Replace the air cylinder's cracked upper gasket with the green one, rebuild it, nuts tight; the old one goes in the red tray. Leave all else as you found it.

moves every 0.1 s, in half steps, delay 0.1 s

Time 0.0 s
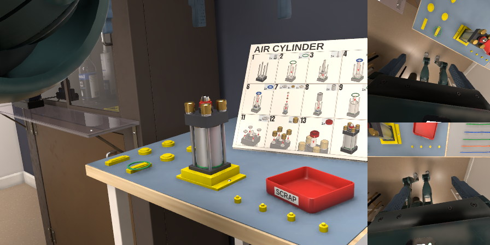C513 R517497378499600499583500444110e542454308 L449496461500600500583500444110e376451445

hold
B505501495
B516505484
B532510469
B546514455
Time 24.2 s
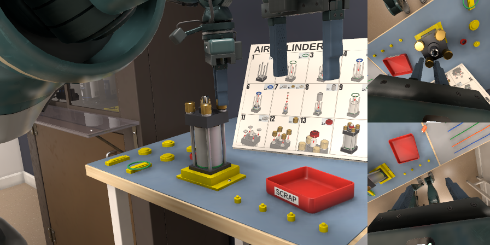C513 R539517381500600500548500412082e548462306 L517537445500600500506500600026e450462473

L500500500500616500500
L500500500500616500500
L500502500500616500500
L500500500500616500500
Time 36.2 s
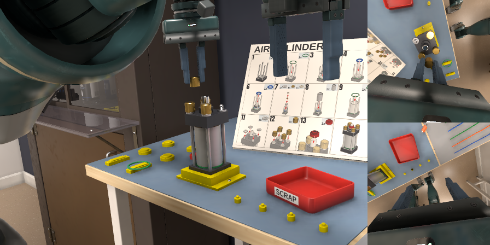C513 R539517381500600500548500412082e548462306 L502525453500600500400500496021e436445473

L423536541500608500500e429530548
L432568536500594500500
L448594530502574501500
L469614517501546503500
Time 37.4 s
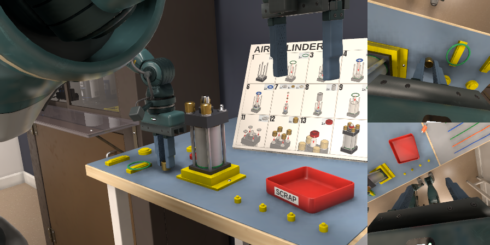C513 R539517381500600500548500412082e548461306 L484575463500600500433500574021e426478490

L500504500500500500510
L498504499500500500506
hold
hold
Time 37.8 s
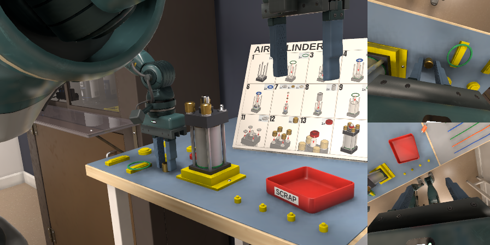C513 R539517381500600500548500412082e548461306 L484576463500600500433500574027e427479490

L500498500
hold
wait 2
L500484500
L500462500
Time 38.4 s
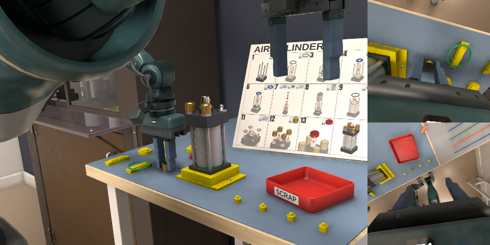C513 R539517381500600500548500412082e548461306 L484575463500600500433500574027e427479490

L500432500
L500408500
L501390498
L501382498500504500500e473440492
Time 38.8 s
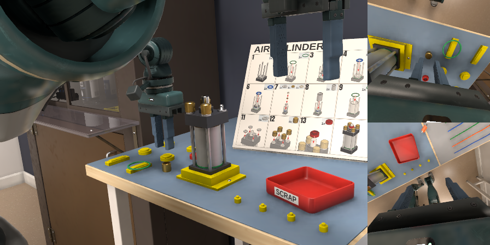C513 R539517381500600500548500412082e548461306 L484560463500600500433500574027e423472490

L503380497499520502500e476442490
L505384493499542502500e481450489
L511404490499572502500
L513430486500598500500
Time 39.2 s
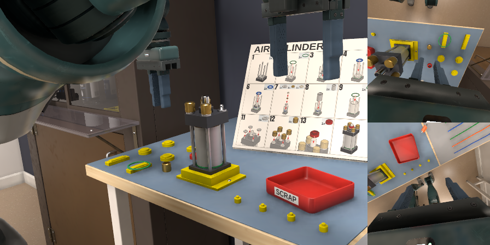C513 R539517381500600500548500412082e548462306 L485536462500600500449500586027e417461489

L516454483500610500500
L516470483499612502500
L517480486501610503500e519502495
L517486486500610500500e519504495
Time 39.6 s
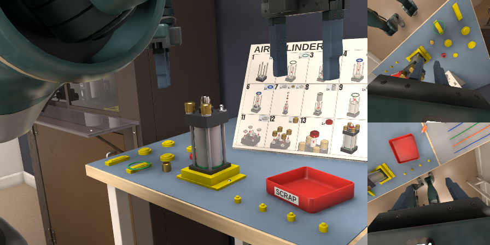C513 R539517381500600500548500412082e548461306 L488527458500600500524500597027e419460488

L515490485500610500500e519508497
L515496485500610500500e520512498
L515498485500610500500e520512498
L516500483500610500500
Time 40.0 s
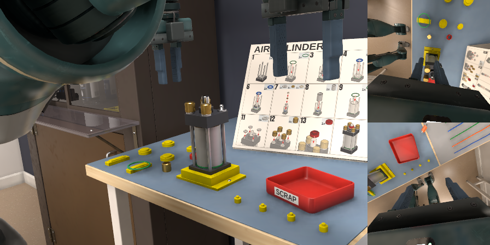C513 R539517381500600500548500412082e548462306 L491525455500600500586500552027e423461487

L516500483500610500500
L517500486500610500500
L517500486502610501500
L515500485501612503500e522508494
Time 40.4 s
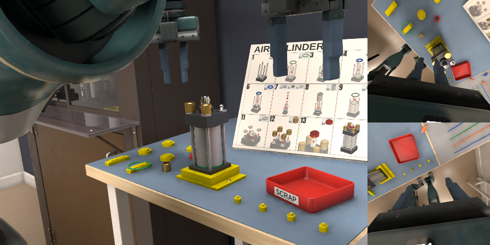C513 R539517381500600500548500412082e548462306 L495525452500600500597500476027e427464487

L515500485499610502500e520506494
L515500485500610500500
L515502485500610500500
L515504485500608500500
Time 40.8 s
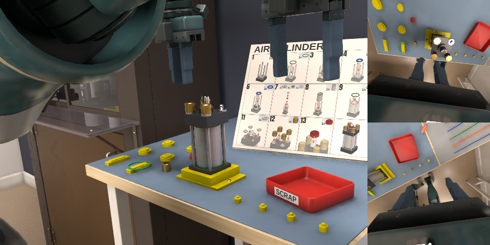C513 R539517381500600500548500412082e548462306 L498525449500600500551500414027e431466486

L513516486500592500500
L511530490500570500500
L507538494500540500500
L503536499
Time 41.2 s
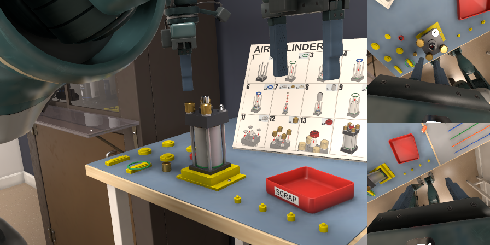C513 R539517381500600500548500412082e548462306 L500529446500600500494500400027e435471485

L500532500
L500528500e499506502
L498518499
L500506500500500500474
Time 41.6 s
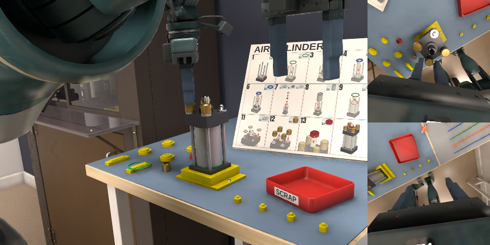C513 R539517381500600500548500412082e548462306 L500535446500600500491500400027e436474485

hold
hold
hold
hold
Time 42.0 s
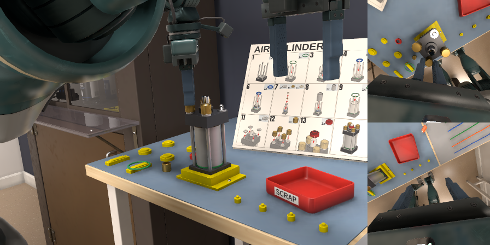C513 R539517381500600500548500412082e548461306 L501535446500600500491500400020e436474485

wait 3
L499504502
L499510502500492500500
L500514500500456500500
L500518500500414500500
L500516500500392500500
L502516501500388500500e503496497
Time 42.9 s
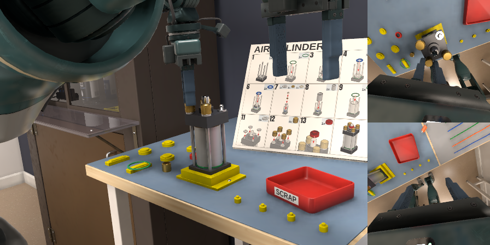C513 R538517381500600500548500412082e548461306 L500536446500600500520500402020e436474485

L502516501500388500500e501492498
L502516501500386500500e503494497
L500516500500386500500e503496497
R502500501 L500516500500388500500e503496497
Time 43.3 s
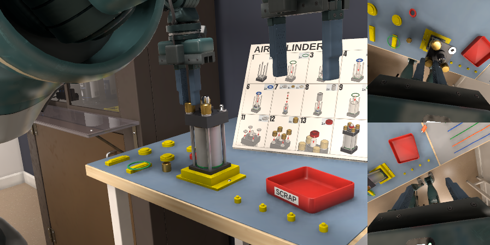C513 R538517381500600500548500412082e548462306 L501536446501600500583500445020e436472485

L500516500498386499500e503496497
L500516500498386499500
L501516498498388499500
L503516499500388500500
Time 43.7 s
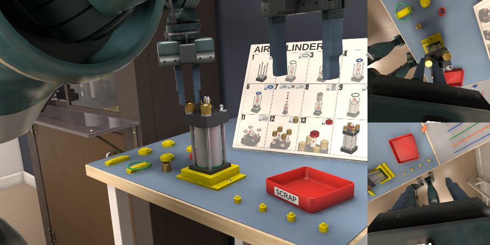C513 R538517381500600500548500412082e548462306 L500536446500600500598500521020e436470484

L503516499500388500500
L503516499500390500500e501494498
L503516499501390498500e502490496
L503516499501388498500e502490496
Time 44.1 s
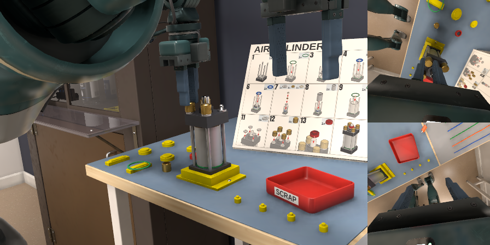C513 R538517381500600500548500412082e548462306 L500536446500600500554500584020e436468484

L502516501501388498500e502490496
L504516502500388500500e504490495
L504516502500388500500
L504514502500388500500
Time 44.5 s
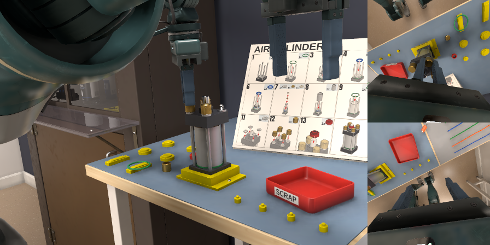C513 R538517381500600500548500412082e548462306 L500536446500600500479500598020e436465483

L504514502501390498500
L504512502501388498500
L503510503500388500500e504482491
L503508503500388500500
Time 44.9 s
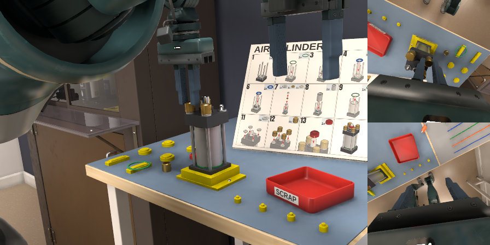C513 R538517381500600500548500412082e548462306 L500536446500600500416500554020e436462482

L503506503500388500500
L501504503500388500500
L501502503500388500500
L501502503502396501510
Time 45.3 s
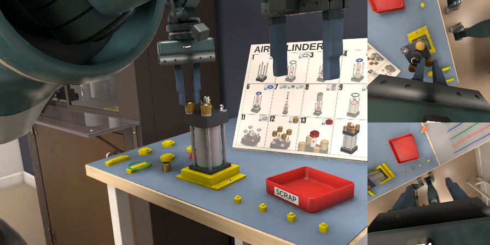C513 R538517381500600500548500412082e548462306 L500536446500600499402500478020e437458480

L501500503502432501507
hold
hold
L500500500500508500500
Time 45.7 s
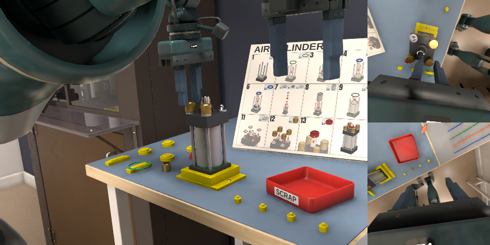C513 R539517381500600500548500412082e548462306 L500536447500600500425500434027e437456479

L500502500500546500500
L500502500500588500500
L498502499500610500500e496516509
L498502499500614500500
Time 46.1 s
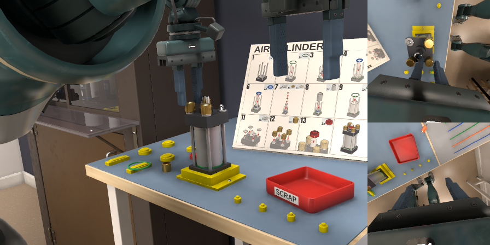C513 R539517381500600500548500412082e548462306 L500536447500600500408500461027e437457480

L501502498500616500500
L502502501500616500500
L499502502500616500500
L500500500500616500500
